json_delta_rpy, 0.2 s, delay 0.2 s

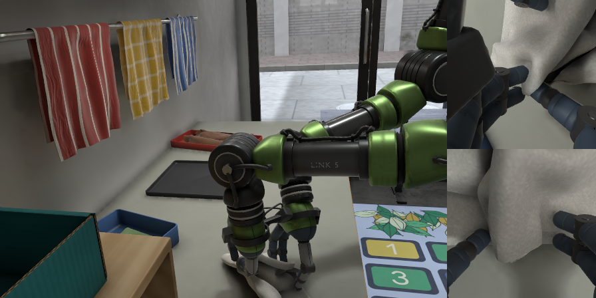R 455 73 23, 15 6 -99, 56 -83 3, 58, tips 0 -38 145, 12 37 147, -12 37 147. L 541 107 73, 22 -52 -82, -46 69 -56, 0, tips 0 12 145, 12 -2 146, -12 -3 147. Base. Camera 397 729 515, 24 -91 -33, -97 -23 -6

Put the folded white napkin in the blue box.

{"right": {"position": {"x": 1.2, "y": -0.1, "z": 0.2}, "grip": 0.35, "thumb": {"thumb_x": 0.0, "thumb_y": 2.6, "thumb_z": 0.0}, "index": {"index_x": 0.0, "index_y": -2.5, "index_z": 0.0}, "middle": {"middle_x": 0.0, "middle_y": -2.4, "middle_z": 0.0}}}
